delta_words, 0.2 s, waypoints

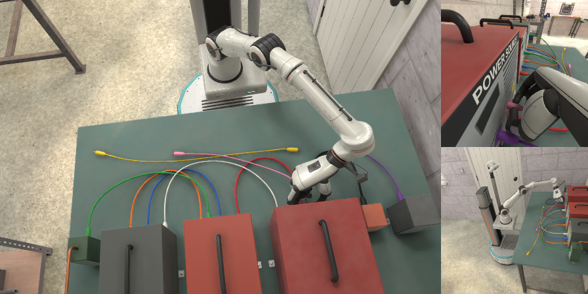R 209 1114 248, 2 85 -53, -100 0 -3, 1, tips 24 50 155, 26 81 157, 9 64 89, -14 61 79, -31 59 72. Base. Camera 2021, -7 92 40, 100 7 0

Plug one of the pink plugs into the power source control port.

R up 2 away 2 tipaway 0 open 1t500499500i500501500m500500500r500500500l501499500 B500500500
